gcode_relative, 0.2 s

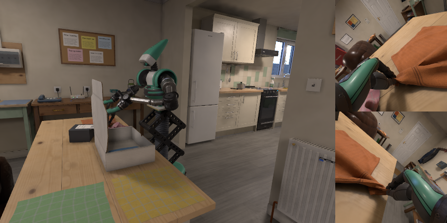R 471 -173 837, 31 3 -95, 95 9 31, 0, tips 15 42 125, 23 53 127, 5 51 125, -13 47 122, -28 49 109. L 493 191 836, 20 -2 -98, -98 9 -20, 0, tips 16 -41 125, 22 -53 126, 7 -51 127, -13 -47 122, -28 -49 110. Base. Camera 720 1510 1205, -46 -86 -21, -88 46 3

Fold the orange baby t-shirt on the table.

T1 G91 G1 X4.2 Y-0.9 Z-5.0 A0.1 B-1.7 C0.0 S0.0
T2 G91 G1 X9.1 Y-3.6 Z-4.6 A0.0 B0.0 C0.0 S0.3
